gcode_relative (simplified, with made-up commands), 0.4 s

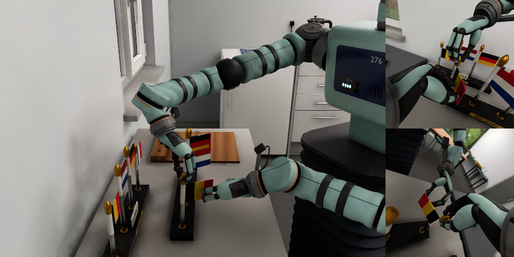R 581 -63 167, 0 0 -100, -34 94 0, 11, tips 13 27 105, 20 51 106, 5 51 106. L 516 -43 116, 19 -83 -53, -98 -22 0, 14, tips 12 -26 105, 18 -52 105, 4 -52 105. Base. Camera 841 601 589, -37 -85 -38, -92 40 -1

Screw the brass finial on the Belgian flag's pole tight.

T1 G91 G1 X1.1 Y0.8 Z-2.5 A0.1 B-0.3 C-13.6 S0.0
T1 M100 (thumb) 1.7 11.6 -4.6
T1 M100 (index) -0.4 -5.0 -1.9
T1 M100 (middle) 0.0 -5.7 -2.7
T2 G91 G1 X0.0 Y0.0 Z0.0 A0.0 B0.0 C0.0 S13.1
